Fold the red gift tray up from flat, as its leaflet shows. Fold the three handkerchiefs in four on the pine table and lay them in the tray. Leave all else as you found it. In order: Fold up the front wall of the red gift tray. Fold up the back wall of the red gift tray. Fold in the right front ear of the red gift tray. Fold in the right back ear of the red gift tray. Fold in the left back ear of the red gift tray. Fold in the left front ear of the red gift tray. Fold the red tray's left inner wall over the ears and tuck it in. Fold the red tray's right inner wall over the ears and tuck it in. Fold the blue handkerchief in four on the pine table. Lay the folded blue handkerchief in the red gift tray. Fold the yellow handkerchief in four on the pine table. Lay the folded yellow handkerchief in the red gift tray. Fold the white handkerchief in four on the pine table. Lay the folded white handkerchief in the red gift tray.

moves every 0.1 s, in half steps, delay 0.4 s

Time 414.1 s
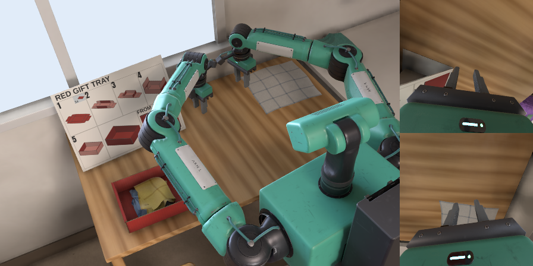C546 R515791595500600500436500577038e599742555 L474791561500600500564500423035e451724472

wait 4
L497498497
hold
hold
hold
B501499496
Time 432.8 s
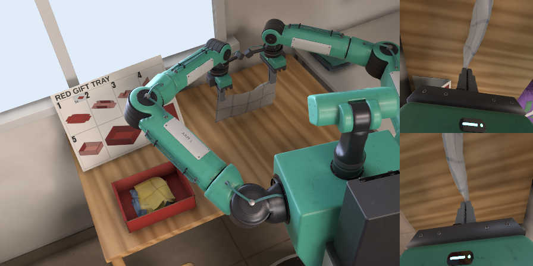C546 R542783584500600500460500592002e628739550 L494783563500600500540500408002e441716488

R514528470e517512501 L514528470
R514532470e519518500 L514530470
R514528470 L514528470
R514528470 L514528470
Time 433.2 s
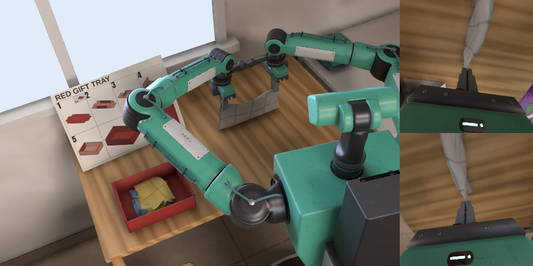C546 R544789579500600500460500592002e632742550 L496790558500600500540500408002e439717487

R514528470 L514530470
R513528469 L514530470
R513528469 L516528470
R516528470 L516526470
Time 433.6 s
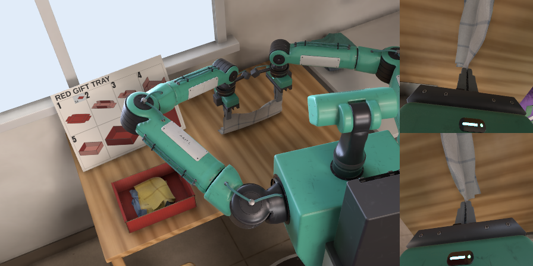C546 R547796573500600500460500592002e637745550 L499797552500600500540500408002e438719486

R516526470 L513526469
R515526468 L513526469e501504504
R514524466 L514526466
R514522466 L517522467
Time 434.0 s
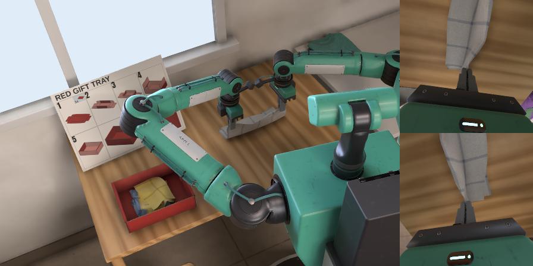C546 R550803567500600500460500592002e641749550 L502803546500600500540500408002e436721486

R514518470 L514518470
R513514475 L512514473
R510510480 L510510480
R506504486500498500512 L508504485500500500512
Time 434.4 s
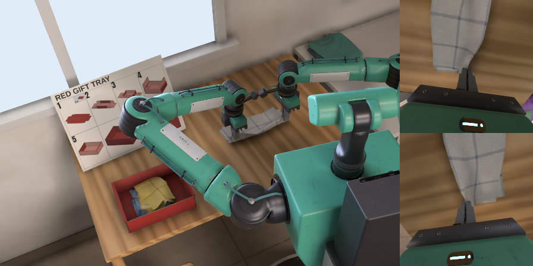C546 R553809560500600500460500592002e645752550 L505809539500600500540500408002e436722486

R505500490 L505500490
R504500492500500500524 L504500492500500500526
R505500490e500496500 L503500491
R506500487500500500509 L506500487500500500535
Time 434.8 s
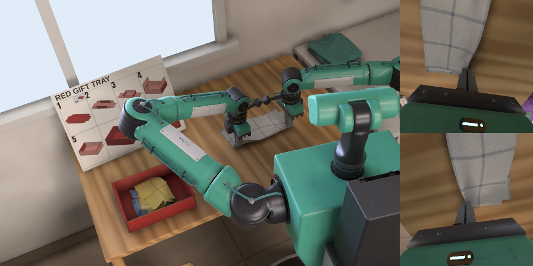C546 R555812555500600500460500592002e648754550 L507812534500600500540500408002e435724486

R508498485 L508498485
R507498483 L507496483
R507494483 L507494483
R508488485 L506488486e504490499
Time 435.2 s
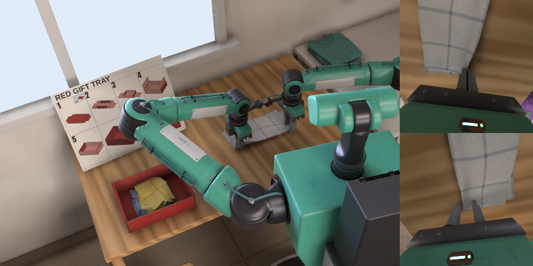C546 R556813553500600500459500591036e649754549 L508813532500600500540500408003e435724486

R506478487501504502500 L504478492500502500500
R505470488499508503503 L502470499499506498503
R503460484499514504500 L501460508501514496500
R502454480497520505500 L497454518503522495500
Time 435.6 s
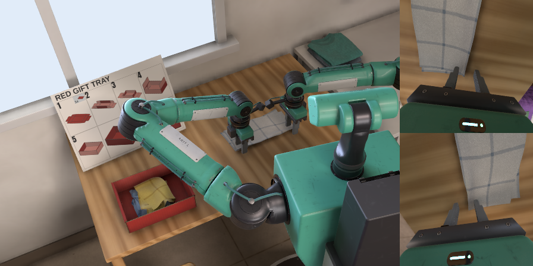C546 R557812550500600500459500591037e650754549 L509812529500600500540500408037e435724485

R500462479498528507500 L497462530502528493500
R493476479498534507504 L498476540502532493504
R489486480498534507500e500494500 L501486544502536493500e506508513
R486490482498534507500e498496501 L503490543502536493500
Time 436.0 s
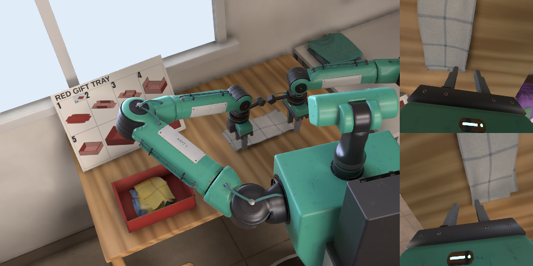C546 R558805547497600500467499594040e652751549 L509805530503600501533500406040e434721483

R484494482501536508500e498496501 L505494542502536493500
R481496485501536508503e494502502 L507496542500536494503
R480496490500536506500e490502503 L508496539500536494500
R480496490500536506500 L512496538500536494500
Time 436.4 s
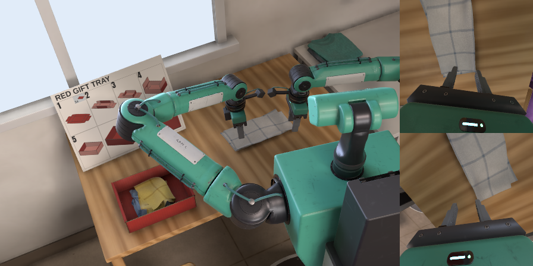C546 R556800543492600500492500600044e654749548 L509800539508600500508500400044e434722483

R478498490502536506500 L514500536500534494500
R475500493502536506503 L515500533498534494503
R473500496502536506500 L514500531498536494500
R474500498504536505500 L518500530498536494500
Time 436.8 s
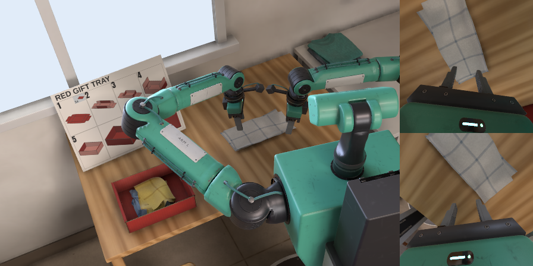C546 R552799540487599503519500598047e652748549 L510800548513599497480500402047e436725487

R475502500504534505500 L519500527498536494500
R473502502504536505503 L518504524497536497503e534514533
R474504504504536505500 L519504521497536497500e536510533
R475504506504536505500 L521504519499536496500
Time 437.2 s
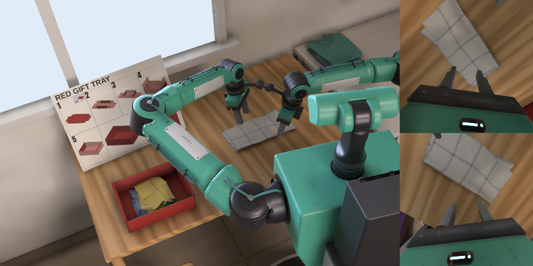C546 R546800539484598508546500589050e647748550 L513800556517598491455500411050e440729494

R473504509503536503500 L522504516499536496500
R475506512503536503500e465494501 L519506515497536499500
R475506514505536503500e465494501 L518506511497536499500
R478504516505534503503 L518504509497534497503
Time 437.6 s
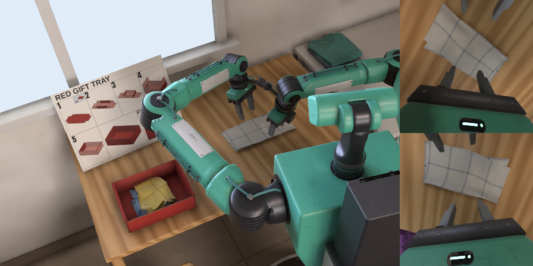C546 R540801540484597516568500573053e641748550 L517801562517597484432500427053e447732501

R483504512503528501500 L514504506497528499500
R489502510503520501500 L509504503498520501500
R495500504503510501500 L507500502500510500500e513500508
L502498499
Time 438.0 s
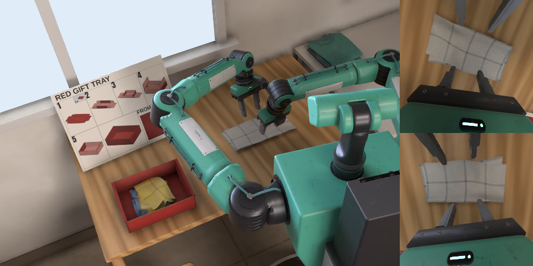C546 R534802543487597523586500551053e633747551 L521802565514597478414500448054e454736506

L501498497500500500500
L499498498
R500498500
hold
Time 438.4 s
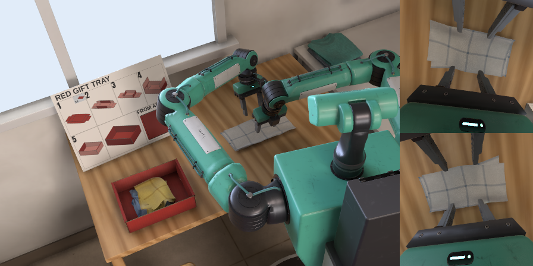C546 R532803545489596525592500540056e629748551 L523803566511596475408500460056e458737509

L501498497
hold
hold
R499502498 L501502496
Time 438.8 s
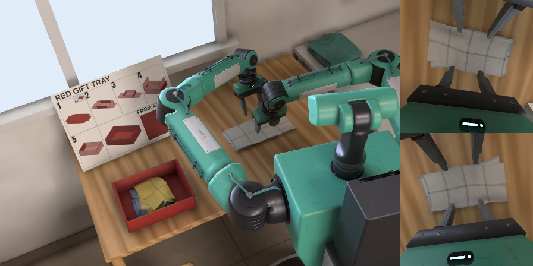C546 R532803545489596525592500540056e629748551 L523803566511596475408500460056e458737509

R497506497501500502500 L499506492497500499500
R495510497503498503500 L496512487496498499500
R493514498505496503500 L495516485496496499500
R492522496504496501500 L496520482495496497500
R492526496505496503500 L496524480495496497500
R495526497 L498526486
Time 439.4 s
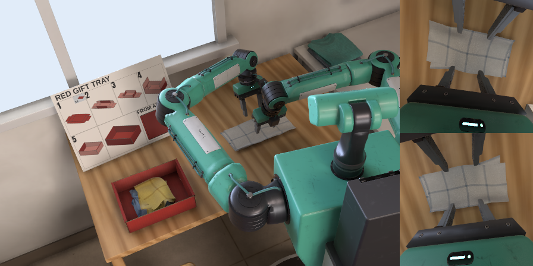C546 R532804545489596526591500540056e628748551 L523804565512596474408500460056e457738509

R499524498 L500526494e501514502
R500520500 L501520497e503506501
R502514499 L501514497
R501506497
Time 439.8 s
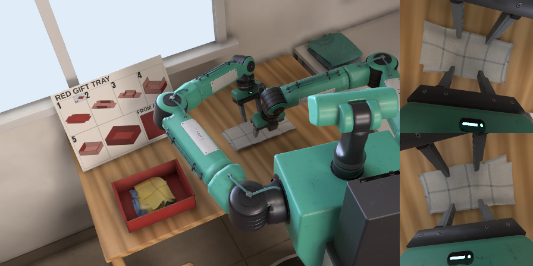C546 R530808545486595529590500543056e627751551 L522809562514595471410500457056e455741508

hold
hold
hold
R502500499 L500500500
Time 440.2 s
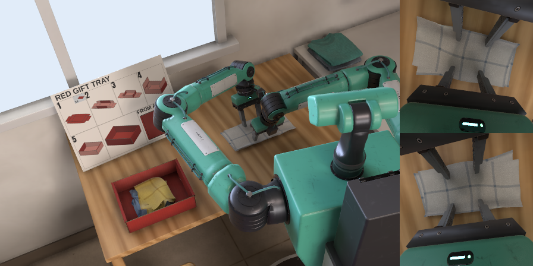C546 R529813545486595529590500543056e627754551 L522813561514595471410500457056e455742508

R502502499 L500502500
R502504499 L501504497
R502504499 L501504497
R501504497 L501504497
R501504497 L501504497
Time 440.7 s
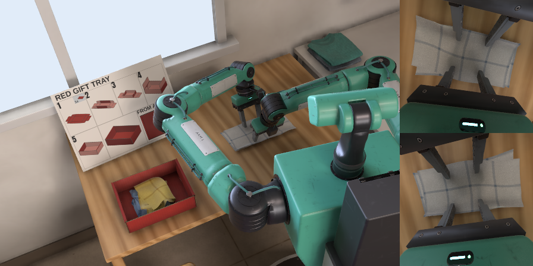C546 R529814545486595529590500543056e627754551 L521814561514595471410500457056e455743508

R499504498 L501504497
hold
R502506499500500500500
hold
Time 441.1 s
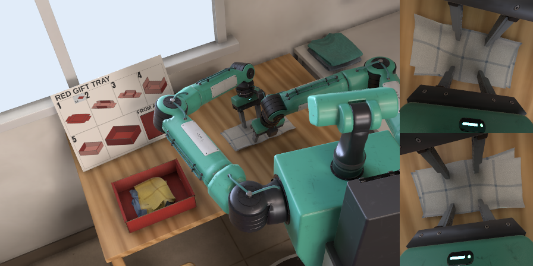C546 R529815545486595529590500543056e627755551 L521815561514595471410500457056e455743508

R502504499500500500492 L502506499500500500492
hold
L501504497
hold
R502504499498500501494 L501504497500500500494
